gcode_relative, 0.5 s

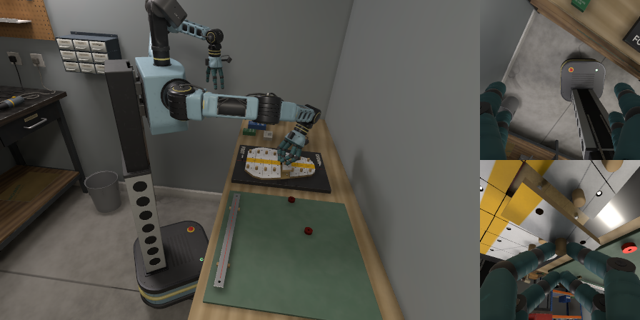R 477 -283 95, -53 -12 -84, 21 -98 0, 9, tips 19 -11 131, 19 14 131, -19 6 131, -19 -7 131. L 342 229 292, 0 0 -100, 0 -100 0, 112, tips 19 66 131, 19 -66 131, -19 -66 131, -19 66 131. Base. Camera -98 -1049 678, 36 76 -54, 91 -40 5

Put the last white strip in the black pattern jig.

T1 G91 G1 X0.3 Y0.0 Z-3.5 A0.0 B0.0 C0.4 S0.0
T2 G91 G1 X0.0 Y-0.4 Z0.1
